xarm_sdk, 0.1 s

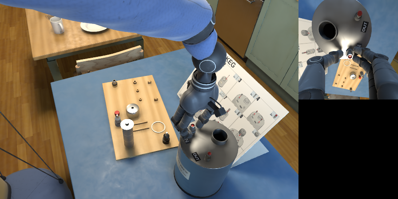R 872 -246 243, 0 0 -100, -95 -31 0, 27, tips 0 -26 176, 15 24 178, -15 24 178. Base. Camera 651 -658 845, 13 67 -73, 98 -19 0
arm.set_servo_cartesian([871.8, -245.9, 242.9, 179.9, 0.0, -72.1])
arm.set_gripper_position(153)
arm.move_thumb(0.0, -25.7, 176.3)
arm.move_index(15.2, 24.4, 177.9)
arm.move_middle(-15.2, 24.1, 178.3)
base.move(0.0, 0.0, 0.0)

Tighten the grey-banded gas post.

arm.set_servo_cartesian([870.6, -244.7, 243.1, 179.9, 0.1, -48.1])
arm.move_thumb(0.0, -25.8, 176.3)
arm.move_index(15.2, 23.9, 177.8)
arm.move_middle(-15.2, 24.0, 178.4)
